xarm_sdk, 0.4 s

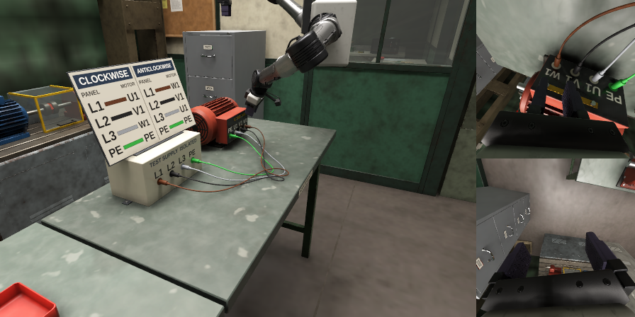R 541 -304 1429, 0 0 -100, 0 100 0, 94. L 344 270 1009, 29 -35 -89, 33 91 -25, 28. Camera 238 1609 1374, 11 -90 -41, -99 -12 0
right.set_servo_cartesian([541.2, -304.2, 1428.5, 180.0, 0.0, 180.0])
right.set_gripper_position(850)
left.set_servo_cartesian([343.5, 269.9, 1009.3, -164.1, 22.5, 166.3])
left.set_gripper_position(250)

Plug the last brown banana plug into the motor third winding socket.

right.set_servo_cartesian([541.3, -304.4, 1428.7, 180.0, 0.0, 179.9])
left.set_servo_cartesian([345.3, 276.1, 1053.0, -164.0, 22.4, 166.2])
